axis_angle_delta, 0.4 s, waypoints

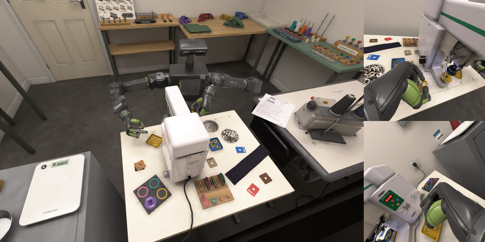R 575 -297 856, 36 92 -17, 93 -37 0, 0, tips 21 44 80, 17 48 125, 6 44 74, -10 40 66, -22 39 60. L 458 -36 863, 6 -71 -70, -98 -18 9, 7, tips 18 -31 107, 18 -62 108, 6 -43 70, -10 -41 62, -21 -39 57. Base. Camera 1117 -191 1515, -67 10 -73, 10 99 4

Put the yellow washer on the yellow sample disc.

right position: 0.0 0.0 -0.1; thumb: 0.0 0.0 0.0; index: 0.0 0.0 0.0; middle: 0.0 0.0 0.1; ring: 0.0 0.0 0.0; little: 0.0 0.0 0.0
left position: 2.7 -6.6 -3.2; rotation: -0.45 -0.88 0.14 8.1; gripper: 0.5; thumb: 0.0 -0.1 -0.1; index: 0.0 0.2 -0.1; middle: 0.0 0.0 0.1; ring: 0.0 0.0 0.0; little: 0.0 0.0 0.0
base: 0.0 0.0 0.0
